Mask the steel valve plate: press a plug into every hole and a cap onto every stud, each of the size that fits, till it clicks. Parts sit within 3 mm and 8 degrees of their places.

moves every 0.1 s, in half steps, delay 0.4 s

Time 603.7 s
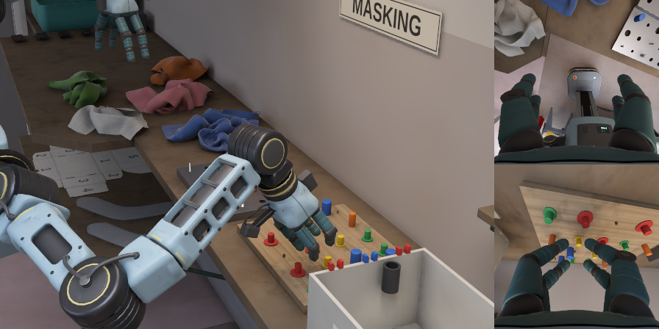C523 R527645505543586525450500587021t519482631i519519631m481518631r481482631e448637454 L430597640500600500567500425112t519566631i519434631m481434631r481566631e360569624

hold
hold
hold
R497512500t500504500i500495500m500496500r500505500
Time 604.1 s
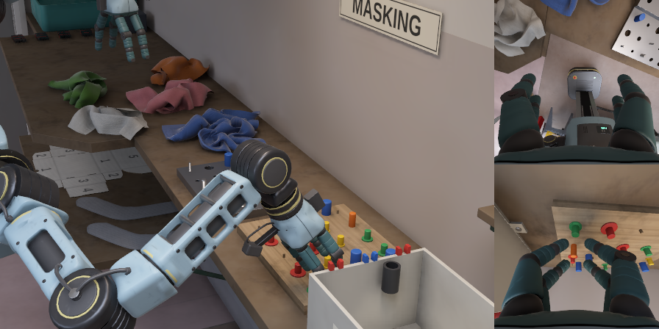C523 R528648498545586523455500589021t519482631i519519631m481518631r481482631e446639453 L430597640500600500567500425112t519566631i519434631m481434631r481566631e360569624

R497526500
R497528500t500504500i500495500m500496500r500505500e493516499
R497522500t500504500i500495500m500496500r500505500
Rt500504500i500495500m500496500r500505500
Rt500504500i500495500m500496500r500505500
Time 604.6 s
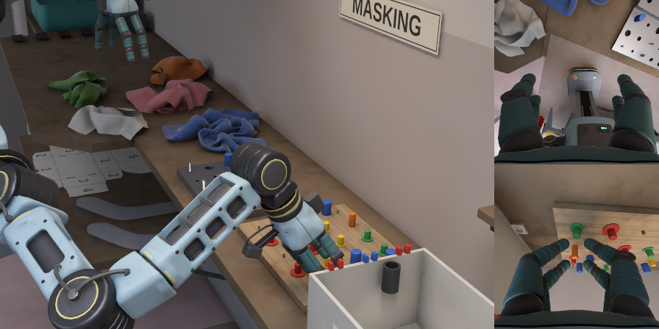C523 R528650498545587522455500589016t519484631i519516631m481516631r481485631e446639452 L430597640500600500567500425112t519566631i519434631m481434631r481566631e360569624

Rt500499500i500500499m500496500r500505500
Ri500501500m500496501r500505500
Rm500496501r500505500
Rm500495500
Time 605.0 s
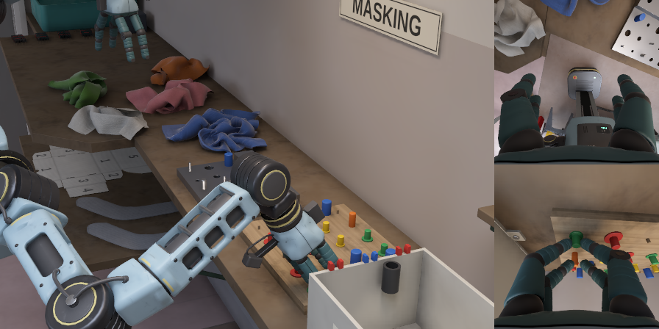C523 R528653498545586522455500589009t519487631i519512631m481512631r481489631e445641452 L430597640500600500567500425112t519566631i519434631m481434631r481566631e360569624

Rt500503499i500496498m500497498r500503498
Rt500507498i500489496m500491495r500509495
Rt500511496i500484493m500485492r500515492
Rt500511496i500483493m500484492r500516492
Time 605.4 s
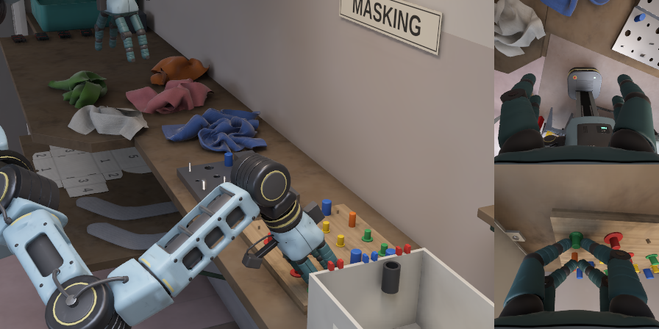C523 R528653498545586522455500589011t519486631i519513632m481508632r481494632e445641452 L430597640500600500567500425112t519566631i519434631m481434631r481566631e360569624

R497488500i500484493
R497468500
R493450518500498500500
R488436545500494500500
